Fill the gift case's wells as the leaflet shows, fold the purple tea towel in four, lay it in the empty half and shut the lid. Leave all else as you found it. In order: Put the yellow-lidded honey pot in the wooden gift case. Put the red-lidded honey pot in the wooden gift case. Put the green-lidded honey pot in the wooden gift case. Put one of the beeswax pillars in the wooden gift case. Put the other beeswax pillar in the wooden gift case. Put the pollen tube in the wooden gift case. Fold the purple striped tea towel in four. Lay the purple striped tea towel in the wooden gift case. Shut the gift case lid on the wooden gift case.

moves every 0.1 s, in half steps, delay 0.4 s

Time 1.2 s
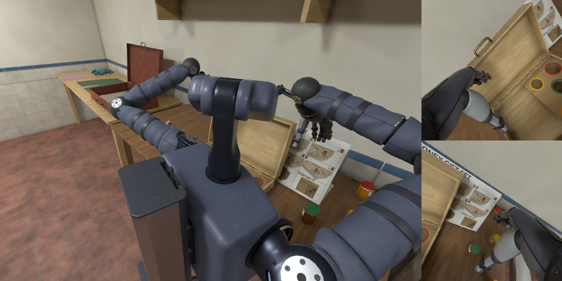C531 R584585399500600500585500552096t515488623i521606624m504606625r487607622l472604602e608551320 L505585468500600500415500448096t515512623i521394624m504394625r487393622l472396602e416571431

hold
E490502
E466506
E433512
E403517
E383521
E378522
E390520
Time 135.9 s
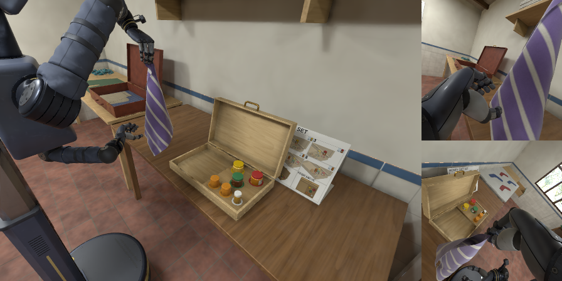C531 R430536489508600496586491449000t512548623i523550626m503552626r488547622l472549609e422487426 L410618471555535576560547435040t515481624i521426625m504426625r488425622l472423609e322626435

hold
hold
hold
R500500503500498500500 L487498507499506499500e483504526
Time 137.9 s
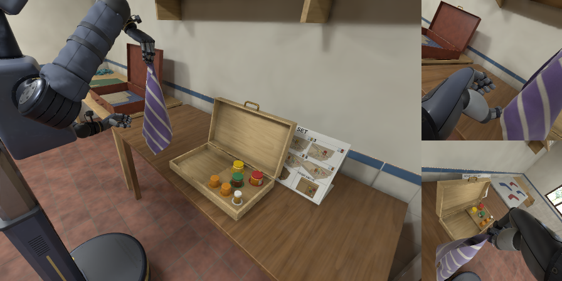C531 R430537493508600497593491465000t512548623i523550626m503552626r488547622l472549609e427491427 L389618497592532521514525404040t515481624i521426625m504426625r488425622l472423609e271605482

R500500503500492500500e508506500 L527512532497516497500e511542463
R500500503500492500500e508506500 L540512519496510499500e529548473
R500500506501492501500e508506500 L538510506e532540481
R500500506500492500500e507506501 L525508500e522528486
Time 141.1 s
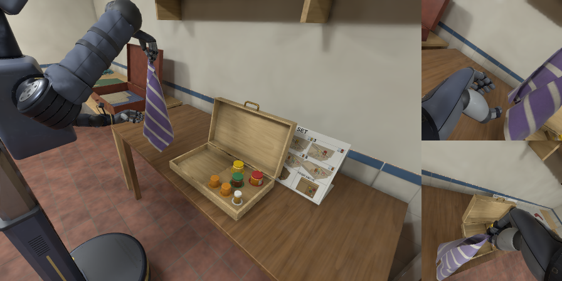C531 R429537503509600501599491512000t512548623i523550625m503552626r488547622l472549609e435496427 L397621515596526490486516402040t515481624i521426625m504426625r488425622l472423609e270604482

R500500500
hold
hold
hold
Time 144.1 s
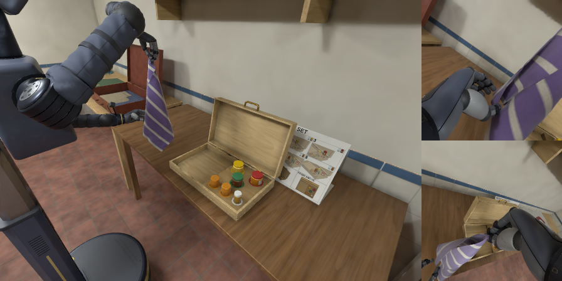C531 R429537504509600502598491516000t512548623i523549625m503552626r488547622l472549609e437498427 L413619514596526490486516402027t515474624i521431625m504431625r488430622l472427609e285612484

hold
L500500500
hold
hold
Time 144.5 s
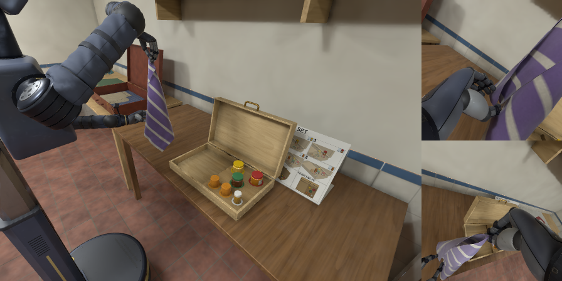C531 R429537504508600502598491516000t512548623i523549625m503552626r488547622l472549609e437498427 L417620513596526490486516402030t515476624i521431625m504431625r488430622l472427609e289613483

hold
hold
hold
hold
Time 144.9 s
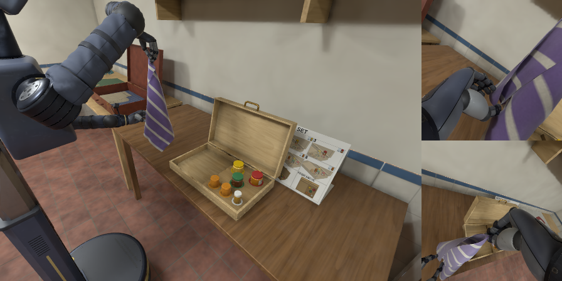C531 R429537504509600502598491516000t512548623i523549625m503552626r488547622l472549609e437498427 L417620513596526490486516402030t515476624i521431625m504431625r488430622l472427609e289613483

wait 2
L500496494
L501492487
L504492487
L507494490
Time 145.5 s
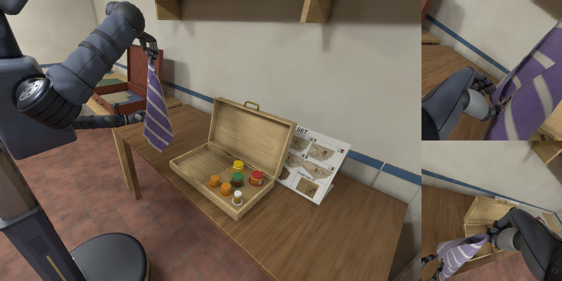C531 R429537504508600502598491516000t512548623i523549625m503552626r488547622l472549609e437498427 L417620513596526490486516402030t515476624i521431625m504431625r488430622l472427609e289613483

hold
L503504500
L501506504
L499506507
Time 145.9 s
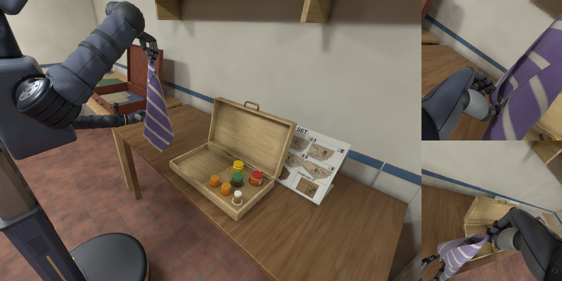C531 R429537504509600502598491516000t512548623i523549625m503552626r488547622l472549609e437498427 L417619511596526490486516402030t515476624i521431625m504431625r488430622l472427609e289613483

L500504506
hold
L500500500
hold
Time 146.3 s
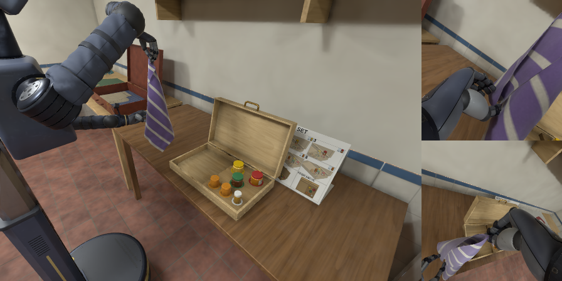C531 R429537504508600502598491516000t512548623i523549625m503552626r488547622l472549609e437498427 L418620511596526490486516402030t515476624i521431625m504431625r488430622l472427609e290614483

hold
hold
hold
hold
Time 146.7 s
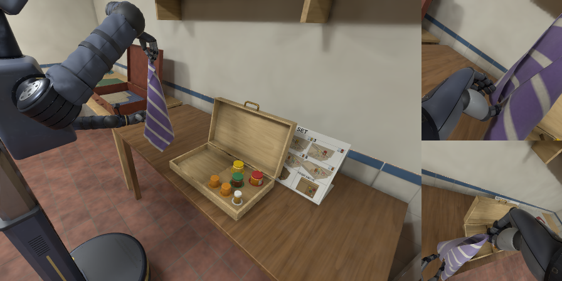C531 R429537504508600502598491516000t512548623i523549625m503552626r488547622l472549609e437498427 L418620512596526490486516402030t515476624i521431625m504431625r488430622l472427609e290614483

hold
hold
hold
hold
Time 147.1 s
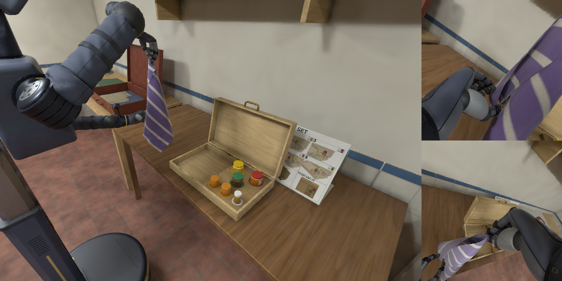C531 R429537504508600502598491516000t512548623i523549625m503552626r488547622l472549609e437498427 L418620512596526490486516402030t515476624i521431625m504431625r488430622l472427609e290614483

Lt500501500i500499500m500499500r500499500
L501498504t500509500i500491500m500491500r500491500l501491500
L502498510t500514500i500486500m500486500r500488500l501490500
L503498511r500488500
L503498511i500494500l500495500
L503498508l500496500
L503498506
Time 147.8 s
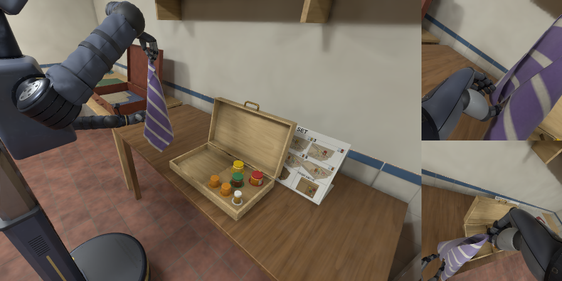C531 R429537504508600502598491516000t512548623i523549625m503552626r488547622l472549609e437498427 L418620512596526490486516402034t515478625i521428625m504428625r488428622l472425610e290614483

L501500504
hold
hold
hold
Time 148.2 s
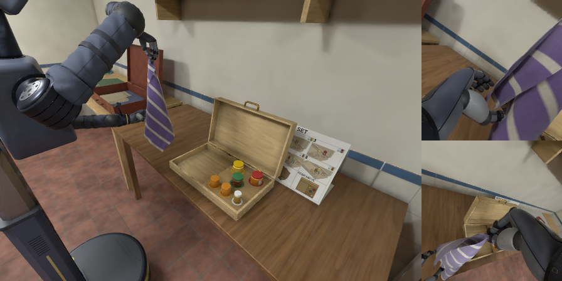C531 R429537504508600502598491516000t512548623i523549625m503552626r488547622l472549609e437498427 L419620515596526490486516402057t515489624i521417625m504417625r488416622l473415609e291614484

hold
hold
hold
hold
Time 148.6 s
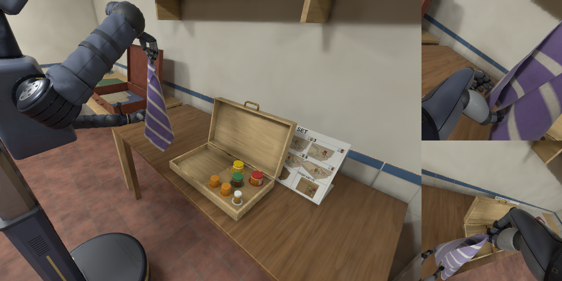C531 R429537504508600502598491516000t512548623i523549625m503552626r488547622l472549609e437498427 L419620515596526490486516402058t515490624i521417625m504416625r487416622l473414609e291613484

hold
hold
hold
hold
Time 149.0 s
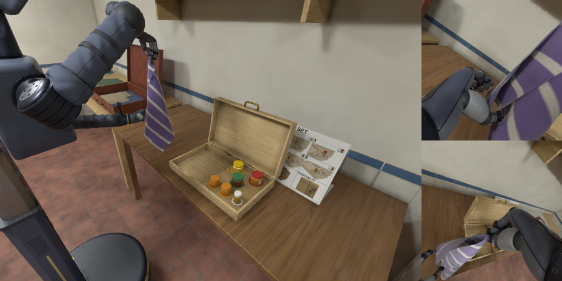C531 R429537504508600502598491516000t512548623i523549625m503552626r488547622l472549609e437498427 L419620515596526490486516402058t515490624i521417625m504416625r487416622l473414609e291613484

hold
hold
hold
hold
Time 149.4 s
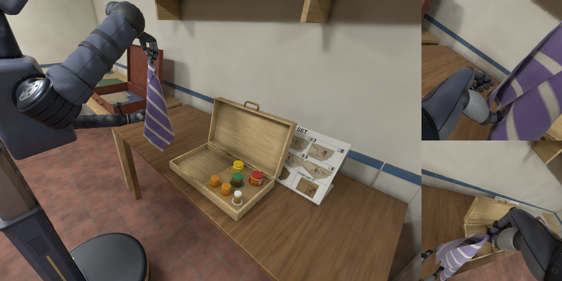C531 R429537504508600502598491516000t512548623i523549625m503552626r488547622l472549609e437498427 L419620515596526490486516402058t515490624i521417625m504416625r488416622l473414609e291613484

hold
hold
hold
hold
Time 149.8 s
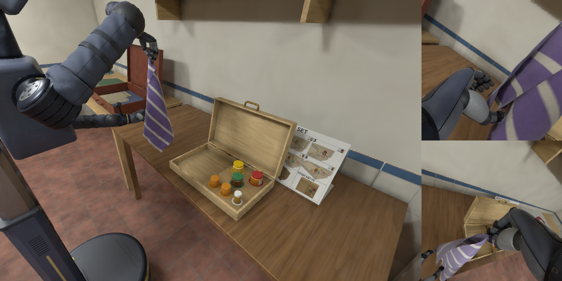C531 R429537504508600502598491516000t512548623i523549625m503552626r488547622l472549609e437498427 L419620515596526490486516402058t515490624i521417625m504416625r487416622l473414609e291613484

hold
hold
hold
hold
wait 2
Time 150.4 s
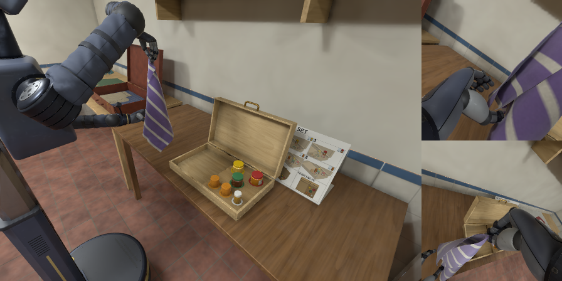C531 R429537504508600502598491516000t512548623i523549625m503552626r488547622l472549609e437498427 L419620515596526490486516402058t515490624i521417625m504416625r487416622l473414609e291613484

hold
hold
hold
hold
